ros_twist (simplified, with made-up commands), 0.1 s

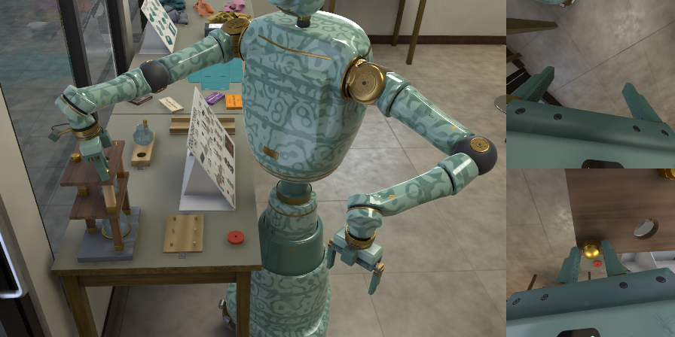R 593 -207 311, -15 9 -99, -55 -84 0, 35. L 330 421 170, 0 0 -100, 0 100 0, 110. Base. Camera 1099 753 1051, -62 -53 -58, -67 74 3

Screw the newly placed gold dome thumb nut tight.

right_twist: {linear: {x: 0.004, y: -0.001, z: 0.003}, angular: {x: -0.35, y: -0.41, z: -0.01}}
right_gripper: {position: 0.035}
left_twist: {linear: {x: 0.000, y: 0.000, z: 0.000}, angular: {x: 0.00, y: 0.00, z: 0.00}}
left_gripper: {position: 0.110}
cmd_vel: {linear: {x: 0.000, y: 0.000}, angular: {z: 0.00}}
